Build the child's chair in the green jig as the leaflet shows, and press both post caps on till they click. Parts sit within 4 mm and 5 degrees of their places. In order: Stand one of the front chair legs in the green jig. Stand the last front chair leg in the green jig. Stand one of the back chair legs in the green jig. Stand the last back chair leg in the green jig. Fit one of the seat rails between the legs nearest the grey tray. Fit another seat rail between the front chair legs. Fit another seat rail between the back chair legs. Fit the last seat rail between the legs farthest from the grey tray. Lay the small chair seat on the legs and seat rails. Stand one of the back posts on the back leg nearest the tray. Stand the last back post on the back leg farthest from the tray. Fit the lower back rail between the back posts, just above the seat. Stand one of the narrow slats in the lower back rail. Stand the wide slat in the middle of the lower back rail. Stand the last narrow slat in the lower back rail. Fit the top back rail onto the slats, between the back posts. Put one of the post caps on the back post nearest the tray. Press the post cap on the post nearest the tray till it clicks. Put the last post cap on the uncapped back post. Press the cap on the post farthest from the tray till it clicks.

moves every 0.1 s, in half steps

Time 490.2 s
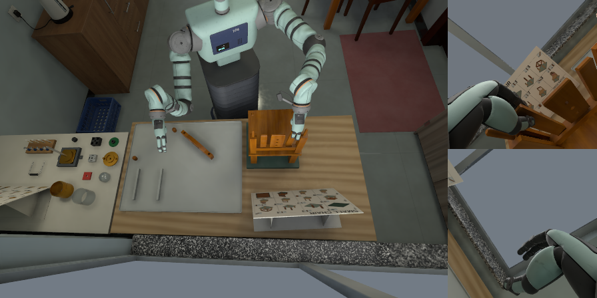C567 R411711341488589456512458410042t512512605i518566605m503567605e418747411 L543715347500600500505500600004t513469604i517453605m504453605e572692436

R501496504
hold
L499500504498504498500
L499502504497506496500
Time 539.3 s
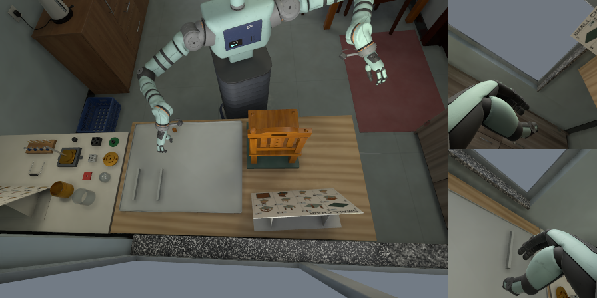C567 R399755362502600499449501414043t513511605i517567606m503567605e377723448 L634711398531590468465542584023t513478605i517443605m504443605e633680503

B510562465
B510564463
B510565463
B510564464
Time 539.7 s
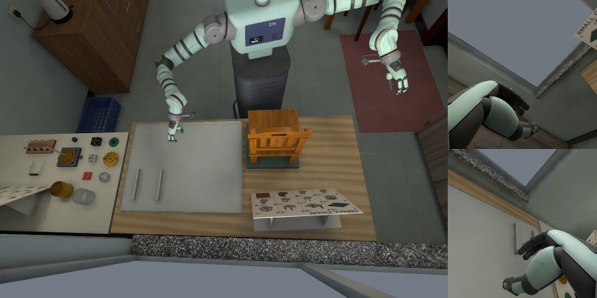C567 R412755375503600499440501420043t513511605i517567606m503567605e400723464 L650711384528590465475542587023t513478605i517443605m504443605e661681489

B510561465
B509557467
B508551471
B507543475
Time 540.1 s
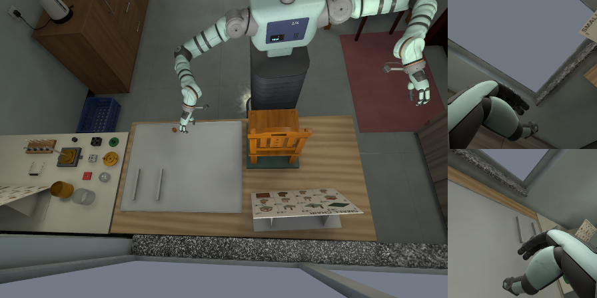C567 R426755385502600499432501427043t513511605i517567606m503567605e422723475 L664711370524590463484542589023t513478605i517443605m504443605e684681474

B506534480
B504526486
B502515492
hold
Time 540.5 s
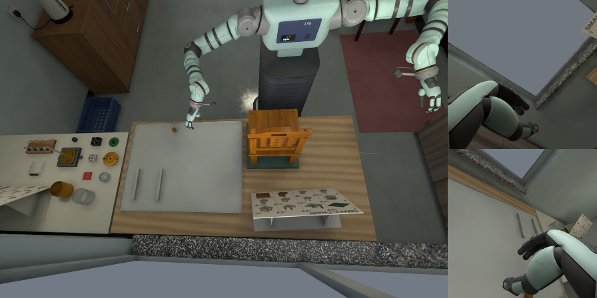C567 R433755389502600499429501430043t513511605i517567606m503567605e433723479 L670712363522590462488542590023t513478605i517443605m504443605e695680466

hold
hold
hold
hold
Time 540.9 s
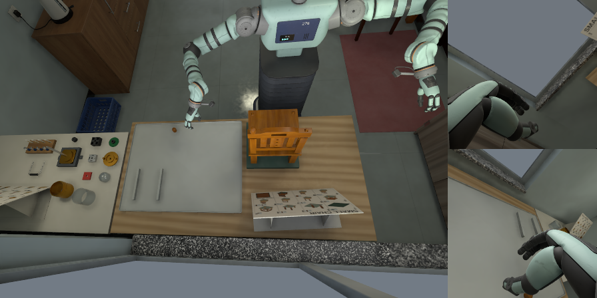C567 R431755390503600499429501430043t513511605i517567606m503567605e433723479 L668711364523589461488542590023t513478605i517443605m504443605e695680466

hold
hold
hold
hold
